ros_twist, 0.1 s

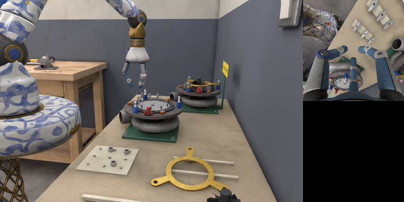R 356 337 116, -1 -1 -100, 99 16 -1, 31, tips 0 -26 147, 19 11 147, -20 11 147. Base. Camera 580 -574 317, -17 94 -28, 98 18 1

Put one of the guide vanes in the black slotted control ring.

twist: {linear: {x: -0.051, y: 0.104, z: -0.098}, angular: {x: -0.05, y: -0.02, z: -0.16}}
gripper: {position: 0.025}
thumb: {thumb_x: 0.000, thumb_y: 0.012, thumb_z: 0.020}
index: {index_x: 0.064, index_y: 0.036, index_z: 0.030}
middle: {middle_x: -0.068, middle_y: 0.037, middle_z: 0.030}
cmd_vel: {linear: {x: 0.000, y: 0.000}, angular: {z: 0.00}}
